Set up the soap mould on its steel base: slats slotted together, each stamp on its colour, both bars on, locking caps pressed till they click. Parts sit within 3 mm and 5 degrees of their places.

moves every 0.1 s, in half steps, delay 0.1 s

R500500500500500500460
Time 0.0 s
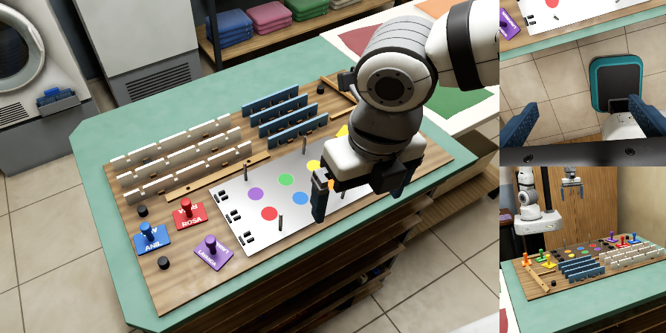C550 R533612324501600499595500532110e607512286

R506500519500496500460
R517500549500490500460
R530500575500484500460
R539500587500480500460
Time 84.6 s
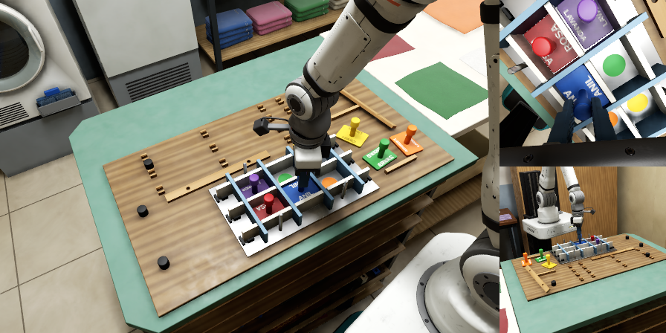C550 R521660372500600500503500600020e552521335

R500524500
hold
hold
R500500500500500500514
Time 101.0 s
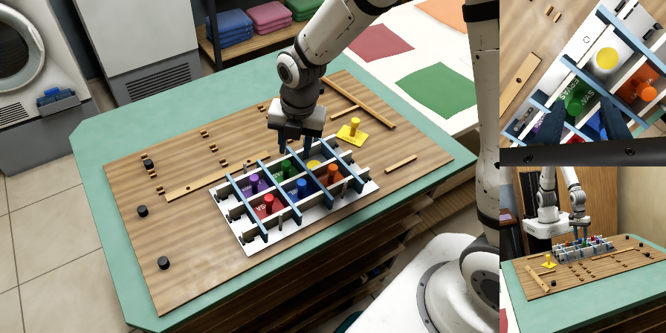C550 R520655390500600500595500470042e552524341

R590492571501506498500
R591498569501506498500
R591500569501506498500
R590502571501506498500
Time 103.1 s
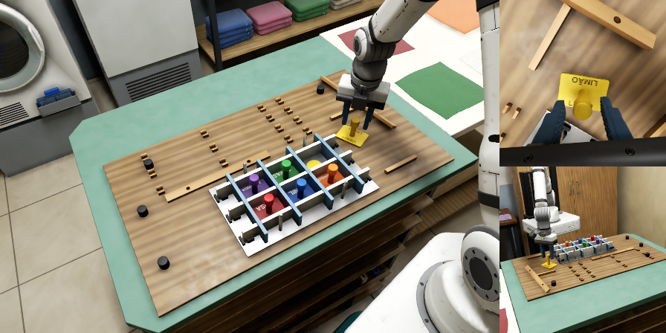C550 R559668421500600500593500462042e569535364

hold
hold
hold
R498496499
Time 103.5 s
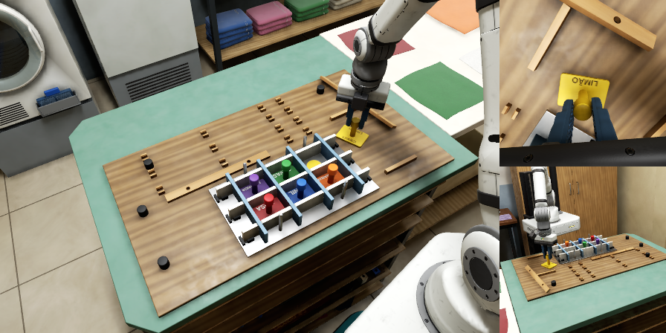C550 R559668421500600500593500462020e569535365

R498474499
R501446498
R501418498
R498406496500498500500
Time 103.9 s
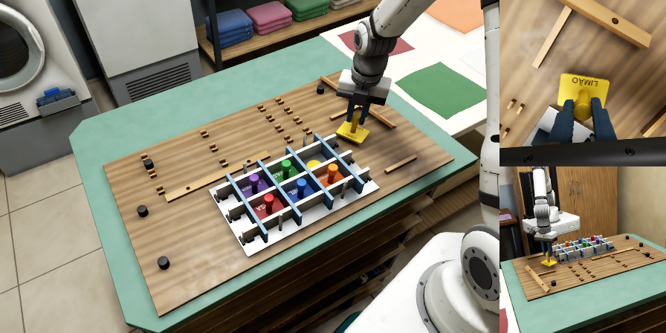C550 R559664421500600500593500462020e570532361

R486418488500488500500
R476442475498474499500
R464464465498458499500
R454478458500444500500
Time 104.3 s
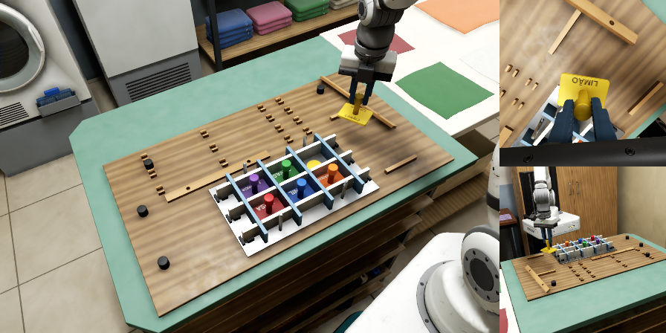C550 R556645419500600500596500471020e570524350

R449490451500436500500
R445496449500432500500
R445500449500432500500
R445504449498432499500
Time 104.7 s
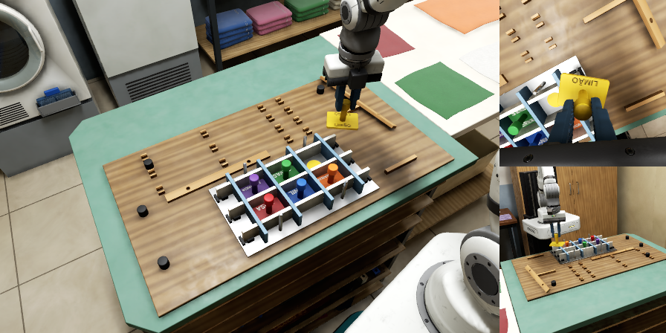C550 R546642409500600501599500517020e567521342

R450510453498436499500
R457518457499444502500
R466528469499460502500
R477536477500476500500
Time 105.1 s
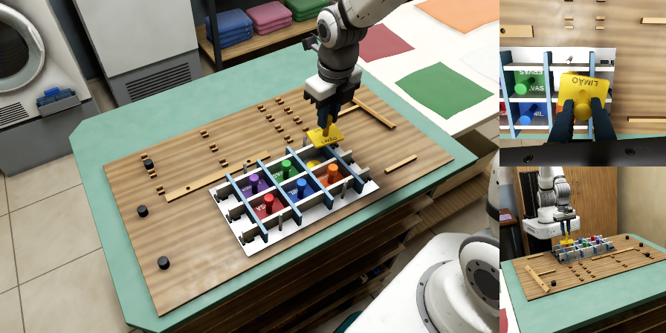C550 R535645399500600500580500560020e563520338

R486534488500490500500
R495526497
R500516500
R500508500
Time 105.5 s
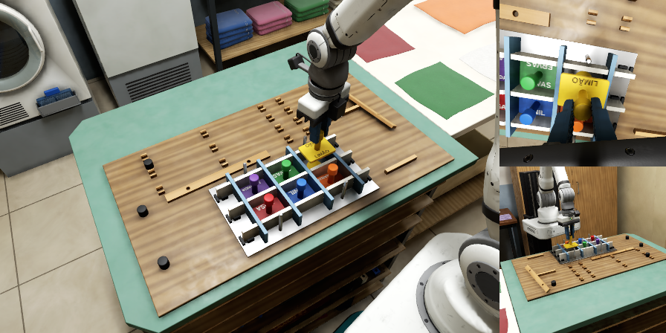C550 R532651395500600500573500568020e560522341

hold
hold
hold
R499504502
